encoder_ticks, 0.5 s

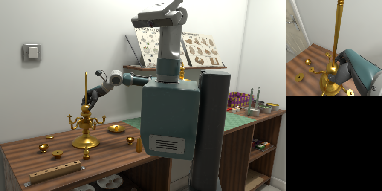R joints 126 98 -121 115 74 -52 64, 497 -383 206, 26 45 -86, 86 -51 -1, 29, tips 14 17 124, 14 76 125, 6 45 62, -10 42 56, -22 41 51. Torso joints 677. Base. Camera -4 738 534, 17 -96 -21, -98 -18 5
3483,3163,676,3360,2893,1454,2778,29,14,17,124,14,76,125,6,45,62,-10,42,56,-22,41,51,677,0,0,2048

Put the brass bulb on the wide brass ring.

3492,3202,718,3348,2935,1412,2710,32,14,14,124,13,78,125,6,45,62,-11,43,56,-21,41,51,677,0,0,2048
